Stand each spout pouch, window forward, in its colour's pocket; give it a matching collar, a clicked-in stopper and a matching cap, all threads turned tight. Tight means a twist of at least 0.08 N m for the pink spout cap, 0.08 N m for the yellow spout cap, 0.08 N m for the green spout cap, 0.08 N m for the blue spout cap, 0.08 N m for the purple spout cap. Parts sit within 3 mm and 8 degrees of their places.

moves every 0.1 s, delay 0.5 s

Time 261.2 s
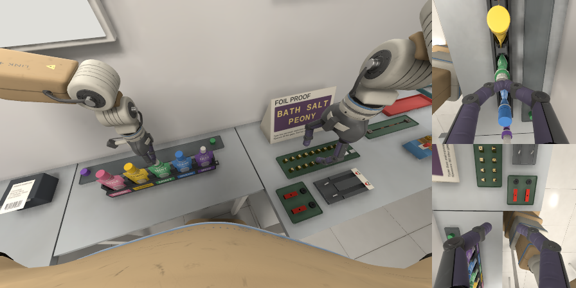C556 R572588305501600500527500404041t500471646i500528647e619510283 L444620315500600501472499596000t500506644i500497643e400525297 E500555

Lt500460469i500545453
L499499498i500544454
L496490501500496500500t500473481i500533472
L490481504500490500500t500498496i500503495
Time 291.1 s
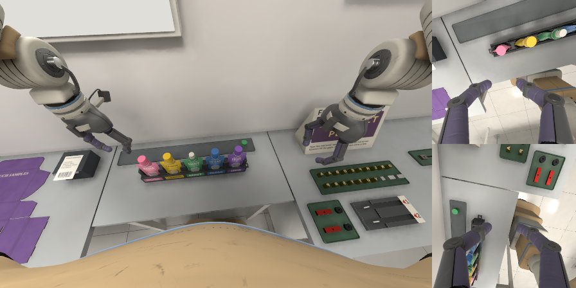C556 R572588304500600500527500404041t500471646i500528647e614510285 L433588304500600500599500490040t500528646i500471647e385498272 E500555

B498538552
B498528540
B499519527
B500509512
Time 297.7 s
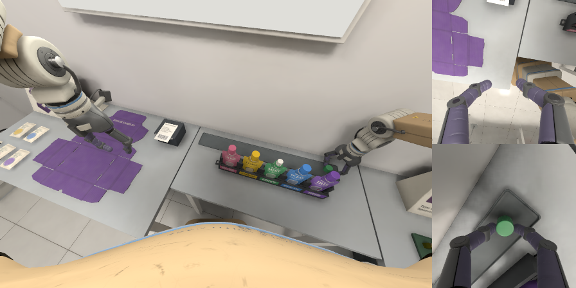C556 R635656324500600500532500405026t500480646i500522647e626550281 L433588305500600500599500490040t500528646i500471647e390498276 E500555

R453468495499456500500e498484504
R452468495499455500500e496485507
R451469495500454500500e492483509
R452470495500454500500
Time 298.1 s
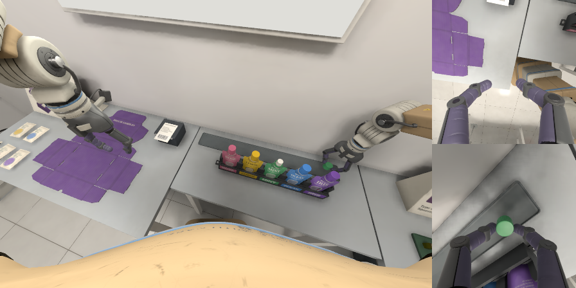C556 R627646324500600500559500419025t500480646i500522647e629542279 L433587305500600500599500490040t500528646i500471647e390498276 E500555

R452470494499455500500
R452471493499455500500
R452472492499455501500
R451471490499455501500e477478516
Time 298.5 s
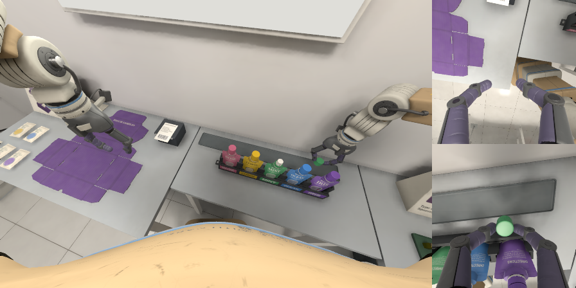C556 R611635322500600500593500463025t500480646i500522647e629537280 L433588305500600500599500490040t500528646i500471647e390499276 E500555

R453473488499456501500e473474516
R458476487500460500500
R466482486500468500500
R475487485499475500500
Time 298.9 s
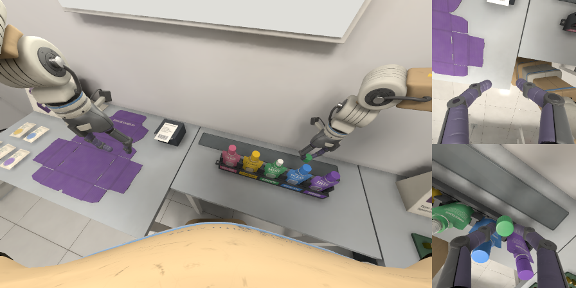C556 R589622320501600501594499534025t500480646i500522647e622527286 L433588305500600500599500490040t500528646i500471647e390498276 E500555

R486493488499485501500
R494496494500493501500
hold
hold
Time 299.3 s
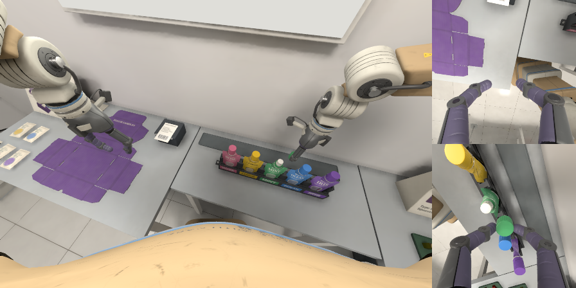C556 R572613315501600501561499579025t500480646i500522647e613518291 L433588305500600500599500490040t500528646i500471647e390499276 E500555

hold
hold
hold
R501500498
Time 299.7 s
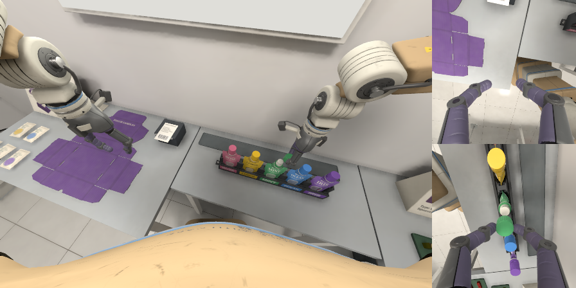C556 R568611312500600500549500587025t500480646i500522647e611517292 L433588305500600500599500490040t500528646i500471647e390499276 E500555

hold
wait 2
R495501502500495500500
R491503504500490500500
R491506504500489500500
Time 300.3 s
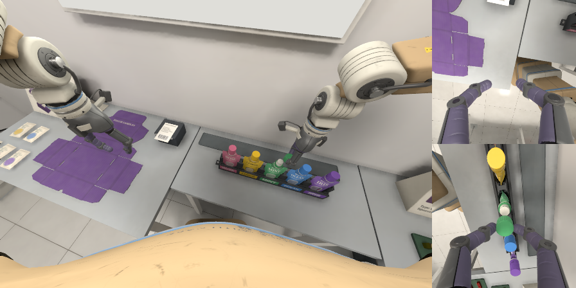C556 R568612312500600500549500587025t500480646i500522647e611517292 L433588305500600500599500490040t500528646i500471647e390499276 E500555

R494507503500492500500
R496509501
R499509499
R500510498
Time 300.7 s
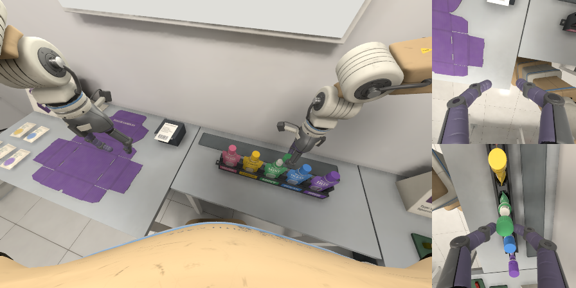C556 R567612313500600500545500589025t500480646i500522647e611517292 L433588305500600500599500490040t500528646i500471647e390499276 E500555

R500509499
R500507499
R500505499
R500503499
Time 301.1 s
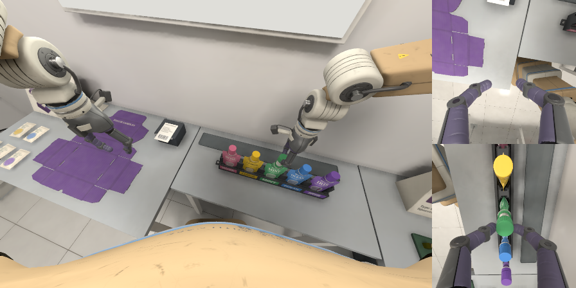C556 R565616314500600500537500593025t500480646i500522647e607519295 L433588305500600500599500490040t500528646i500471647e390499276 E500555

hold
hold
R500499499500513500500t500508497i500488496
R500499499500528500500t500512496i500483494
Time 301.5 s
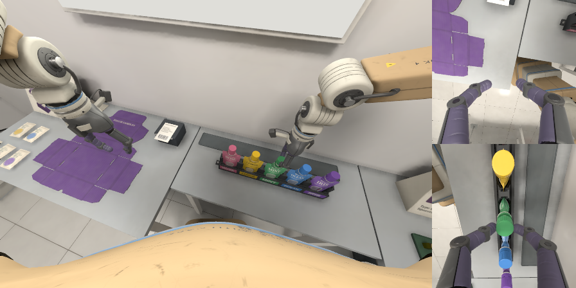C556 R565620314500600500537500593025t500480646i500522647e607522296 L433588305500600500599500490040t500528646i500471647e390499276 E500555

R500499498500543500500i500482494
R499499498500552500500e499504501
R499499498500556500500
R499499499500557500500
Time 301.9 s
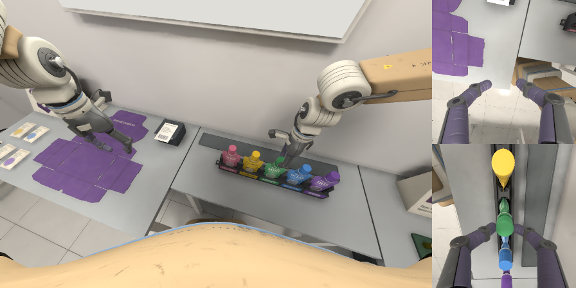C556 R565620314500600500538500592025t500480646i500522647e607523296 L433588305500600500599500490040t500528646i500471647e390499276 E500555

R500499499500557500500
R500499499500558500500
R500499500500557500500
R499499500500558500500e499504501
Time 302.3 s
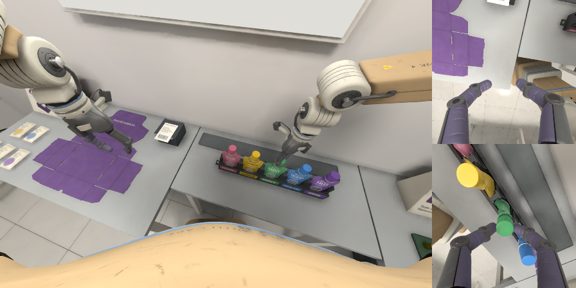C556 R564620314500600500586500552024t500481646i500522646e607524296 L433588305500600500599500490040t500528646i500471647e390498276 E500555

R500499500500558500500e497498501
R500499500500558499500e495496502
R500499500500559500500
R500499500500558500500
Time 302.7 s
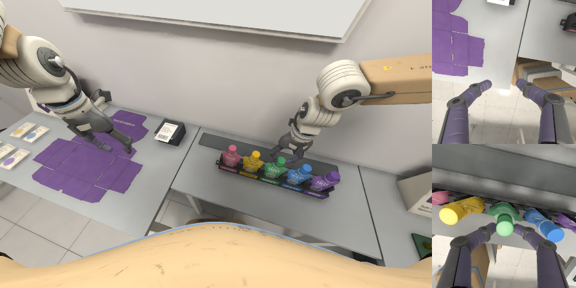C556 R564620314500600500597500474024t500481646i500522646e608527296 L433588305500600500599500490040t500528646i500471647e390498276 E500555

R501499499500558500500e501502500
R501499500500558500500e496496501
R501499499500557500500
R501499499500557500500
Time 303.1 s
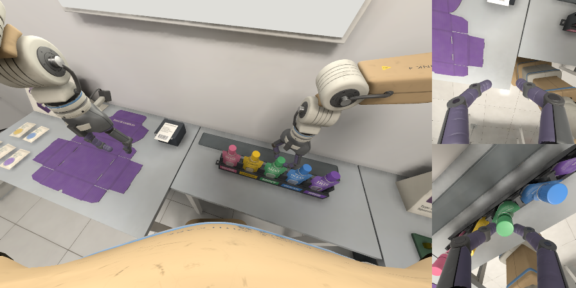C556 R564620315500600500539500408024t500481646i500522646e608527296 L433587305500600500599500490040t500528646i500471647e390498276 E500555

R501499499500558500500e502505500
R501499499500559500500e497498501
R501499499500558500500e496497501
R501499499500559500500
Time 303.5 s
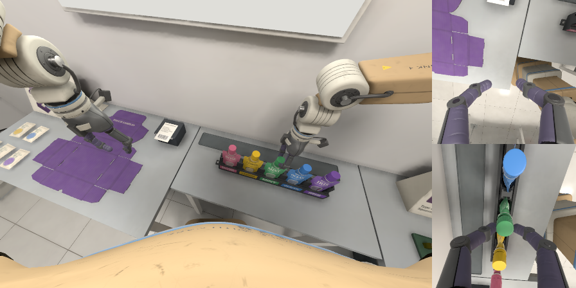C556 R564620315500600500459500409024t500481646i500522646e608527296 L433587305500600500599500490040t500528646i500471647e390498276 E500555

R501499498500559500500e501504500
R501499498500558500500e499496500
R501499498500557500500
R501499498500558500500
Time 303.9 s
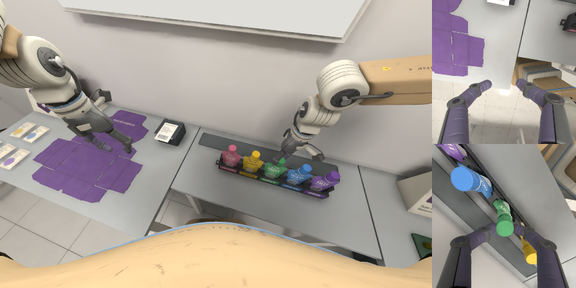C556 R564621315500600500410500457024t500481646i500522646e609528296 L433588305500600500599500490040t500528646i500471647e390499276 E500555

R500499498500558500500e500505501
R500499498500556500500
R500499498500551500500
R500499497500542500500e497496501
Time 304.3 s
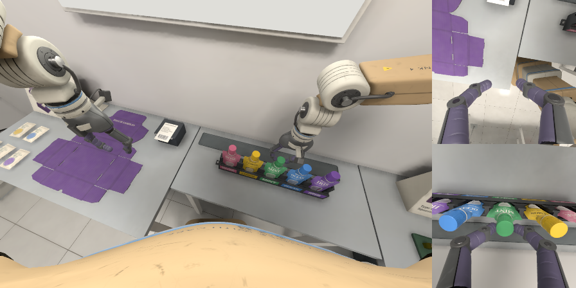C556 R565620315500600500411500546024t500481646i500522646e609527296 L433587305500600500599500490040t500528646i500471647e390498276 E500555

R500499498500525500500
R500499498500510500500
hold
hold
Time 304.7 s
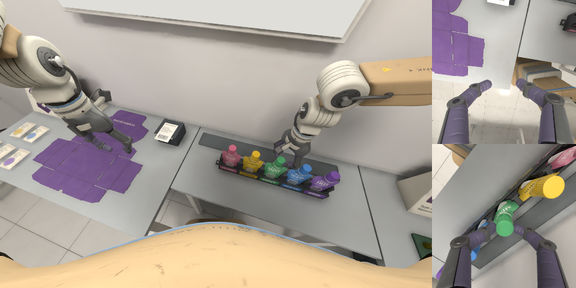C556 R565621315500600500462500593024t500481646i500522646e609529296 L433588305500600500599500490040t500528646i500471647e390498276 E500555

R501499499500499500500t500509497i500486496
R501499499500496500500t500503499i500495499
R500499499500485500500t500499500i500501500
R500499499500473500500t500497500i500503500e496496501
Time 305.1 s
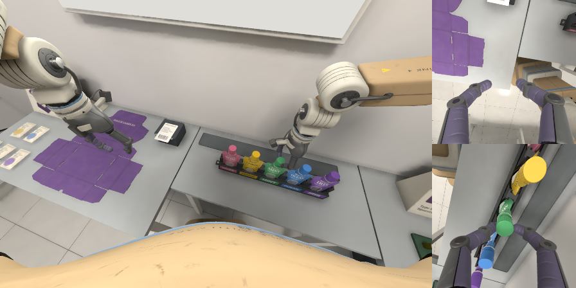C556 R565621314500600500492500600024t500481646i500522646e609528296 L433588305500600500599500490040t500528646i500471647e390499276 E500555

R500499500500459500500t500495500i500505500
R500499500500450501500t500491500i500507500
R500498500500446501500t500493500i500503500e498494500
R500499500500446500500t500497500
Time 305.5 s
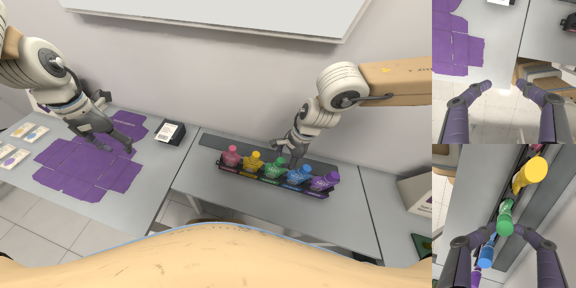C556 R565621314500600500488500599025t500480646i500522647e609528296 L433588305500600500599500490040t500528646i500471647e390499276 E500555

R499499499500445500500
R499499499500445500500
R500498499501443500500e494492501
R500498498501445500500
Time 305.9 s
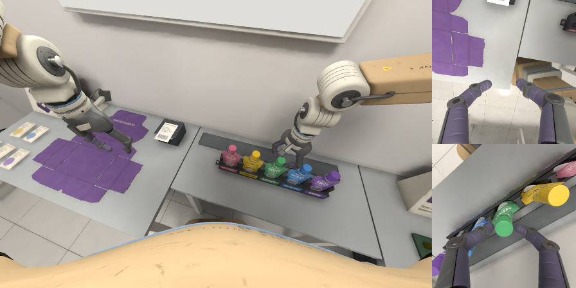C556 R565621314500600500434500575038t500473647i500528647e608526296 L433587305500600500599500490040t500528646i500471647e390498276 E500555

R499499498500445500500
R500499498500444500500
R500499499500443500500e495494501
R500499499500444500500
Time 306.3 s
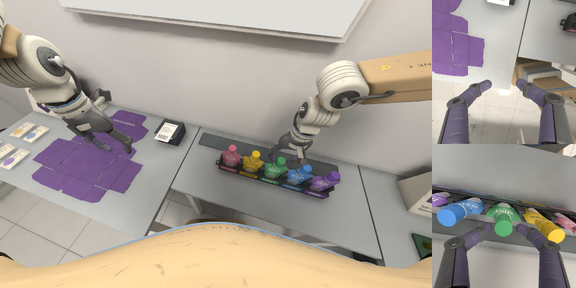C556 R564621315500600500400500507039t500472647i500528647e607524296 L433587305500600500599500490040t500528646i500471647e390498276 E500555

R500499499500445500500
R500498498500444500500e501502500
R501498498501444500500
R501499499500444501500
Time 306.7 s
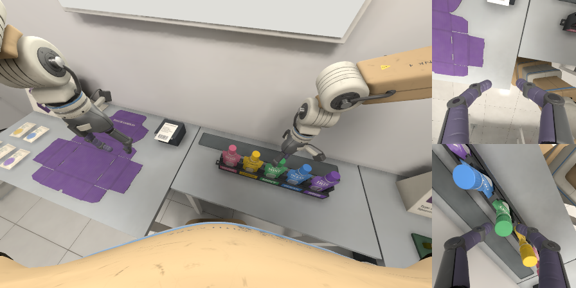C556 R564621314500600500425500434039t500472647i500528647e606521296 L433588305500600500599500490040t500528646i500471647e390498276 E500555

R500499499500445500500e500501501
R500499499500446500500
R500499499501451500500
R500499499500460500500
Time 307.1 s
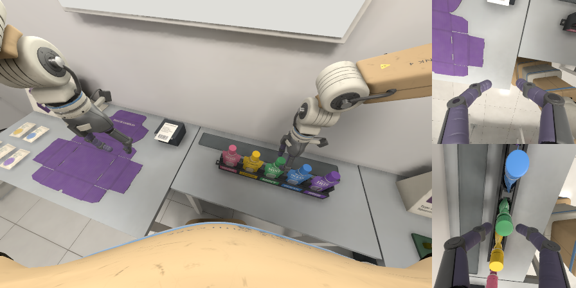C556 R564620314500600500493500400039t500472647i500528647e605519296 L433588304500600500599500490040t500528646i500471647e390498276 E500555

R500499498500476500500
R500499499500490500500
hold
hold
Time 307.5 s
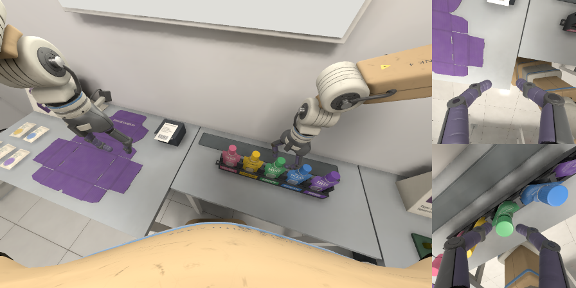C556 R564621315500600500565500424039t500472647i500528647e605520296 L433588305500600500599500490040t500528646i500471647e390499276 E500555

R501498498t500506500i500495500
hold
R501499499500502500500t500506500i500495500
R500499499500505500500t500506500i500495500
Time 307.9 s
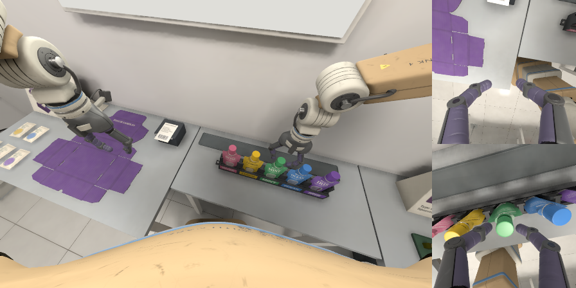C556 R564621315500600500584500446039t500472647i500528647e604519296 L433588305500600500599500490040t500528646i500471647e390499276 E500555

R500499499500514500500t500506500i500495500
R500499499500525500500t500502499i500498499
R500499499500539500500t500505498i500492497
R500499498500549500500t500509496i500486495
R500499499500554500500t500512496i500482494e503504500
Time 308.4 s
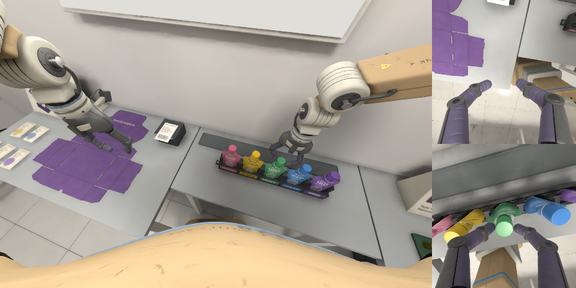C556 R564621314500600500584500445029t500478647i500523647e605519296 L433588305500600500599500490040t500528646i500471647e390499276 E500555

R501499499500556500500t500511496i500483494
R501499499500556500500t500511496
R500499499500557500500
R500499499500556499500
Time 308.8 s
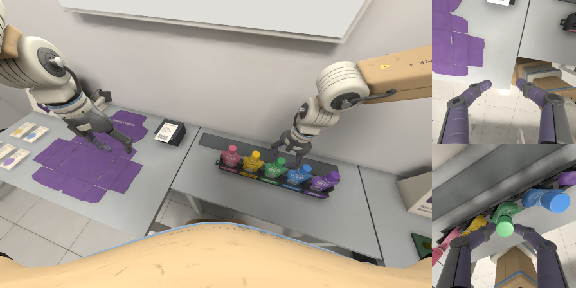C556 R564621314500600500554500416025t500480646i500522647e606522296 L433588305500600500599500490040t500528646i500471647e390499276 E500555

R500498499500556499500e498504502
R500498498500555500500
R500499498500555500500
R500499498500555500500
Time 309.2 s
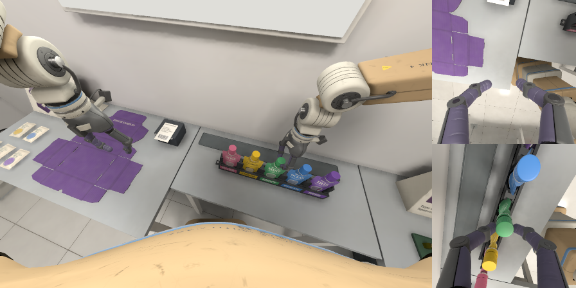C556 R565621315500600500488500401024t500481646i500521646e607523296 L433588304500600500599500490040t500528646i500471647e390498276 E500555

R500499499500556500500e499505501
R500499499500557500500
R500498499500555500500
R500498499500555500500e500499500
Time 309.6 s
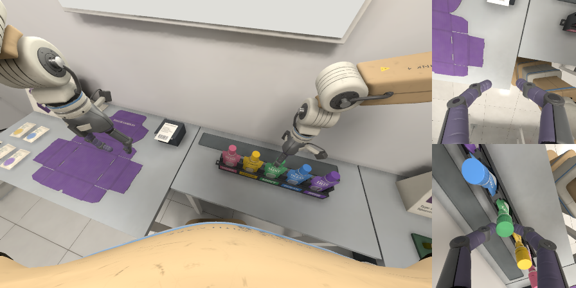C556 R564621314500600500416500446024t500481646i500521646e608527296 L433588305500600500599500490040t500528646i500471647e390499276 E500555

R500499499500556500500e496495501
R500499499500555500500
R500498499500555500500
R500499498500550500500
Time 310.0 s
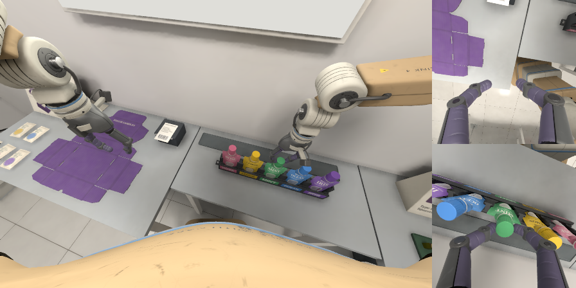C556 R564621314500600500402500521024t500481646i500521646e608529296 L433588305500600500599500490040t500528646i500471647e390499276 E500555

R500499499500540500500
R500499499500524500500
Re498498501
R500498498500502500500
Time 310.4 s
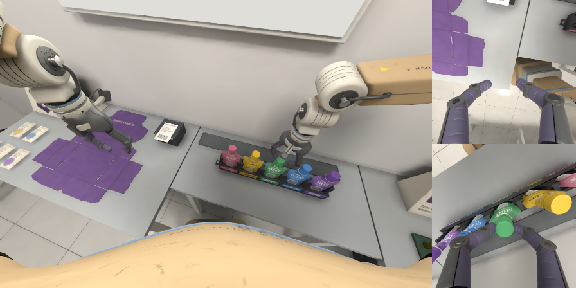C556 R564621315500600500438500578024t500481646i500521646e608527296 L433587305500600500599500490040t500528646i500471647e390498276 E500555

hold
hold
R500499499500499500500t500508497i500487496
R500499499500496500500t500503499i500496499
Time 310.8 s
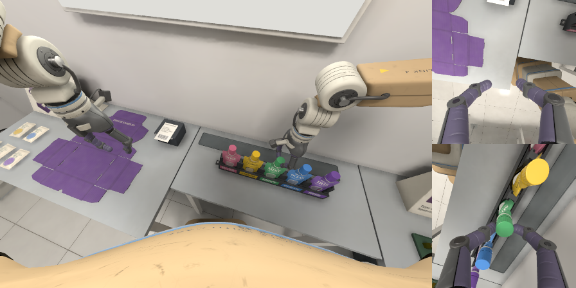C556 R564621315500600499491501600024t500481646i500521646e609530296 L433587305500600500599500490040t500528646i500471647e390498276 E500555

R500498499500485500500t500499500i500501500
R500498499501473500500t500497500i500503500
R500499499501459500500t500495500i500505500
R500499499500450500500t500492500i500506500
